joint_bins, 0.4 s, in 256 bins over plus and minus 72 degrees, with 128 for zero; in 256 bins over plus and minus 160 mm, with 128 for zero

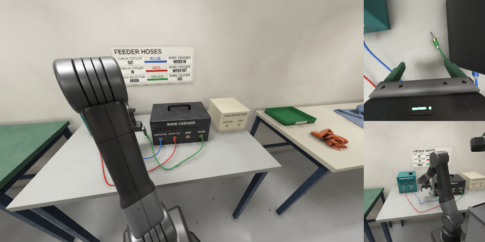R joints -12 27 96 -18 38 40, 582 1 97, 37 -11 -92, -29 -96 0, 104. Torso joints 399. Base. Camera -87 -34 600, 77 -32 -55, -39 -92 0

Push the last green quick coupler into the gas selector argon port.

133 137 121 127 122 125 240 128 128 128 128
